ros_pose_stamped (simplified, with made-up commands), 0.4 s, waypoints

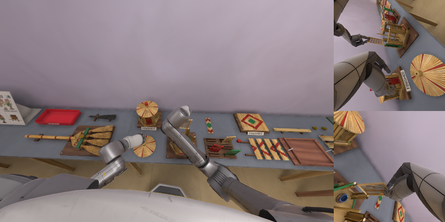R 560 -60 259, 10 -44 -89, 99 14 5, 0, tips 17 41 134, 17 59 135, 7 49 68, -11 47 60. L 420 241 185, 61 27 -74, -40 92 -1, 25, tips 14 -22 134, 16 -80 135, 7 -47 80, -11 -43 71. Base. Camera 129 13 856, 62 9 -78, 14 -99 0
right_pose: {position: {x: 0.5603, y: -0.0602, z: 0.2592}, orientation: {x: 0.643, y: 0.729, z: -0.136, w: 0.190}}
right_gripper: {position: 0.0000}
right_thumb: {thumb_x: 0.0170, thumb_y: 0.0409, thumb_z: 0.1339}
right_index: {index_x: 0.0175, index_y: 0.0592, index_z: 0.1354}
right_middle: {middle_x: 0.0071, middle_y: 0.0488, middle_z: 0.0679}
right_ring: {ring_x: -0.0108, ring_y: 0.0467, ring_z: 0.0603}
left_pose: {position: {x: 0.4202, y: 0.2409, z: 0.1848}, orientation: {x: -0.193, y: 0.914, z: 0.071, w: 0.350}}
left_gripper: {position: 0.0249}
left_thumb: {thumb_x: 0.0139, thumb_y: -0.0222, thumb_z: 0.1339}
left_index: {index_x: 0.0162, index_y: -0.0800, index_z: 0.1354}
left_middle: {middle_x: 0.0071, middle_y: -0.0467, middle_z: 0.0797}
left_ring: {ring_x: -0.0105, ring_y: -0.0434, ring_z: 0.0714}
base: {forward: 0.0000, left: 0.0000, turn_left: 0.000}

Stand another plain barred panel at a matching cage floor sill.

right_pose: {position: {x: 0.5569, y: -0.0447, z: 0.2048}, orientation: {x: 0.633, y: 0.716, z: -0.169, w: 0.241}}
right_thumb: {thumb_x: 0.0178, thumb_y: 0.0525, thumb_z: 0.1299}
right_index: {index_x: 0.0193, index_y: 0.0468, index_z: 0.1308}
right_middle: {middle_x: 0.0071, middle_y: 0.0483, middle_z: 0.0681}
right_ring: {ring_x: -0.0108, ring_y: 0.0461, ring_z: 0.0604}
left_gripper: {position: 0.0250}
left_thumb: {thumb_x: 0.0136, thumb_y: -0.0222, thumb_z: 0.1338}
left_index: {index_x: 0.0162, index_y: -0.0795, index_z: 0.1354}
left_middle: {middle_x: 0.0071, middle_y: -0.0467, middle_z: 0.0799}
left_ring: {ring_x: -0.0105, ring_y: -0.0432, ring_z: 0.0707}
base: {forward: 0.0001, left: -0.0001, turn_left: 0.000}
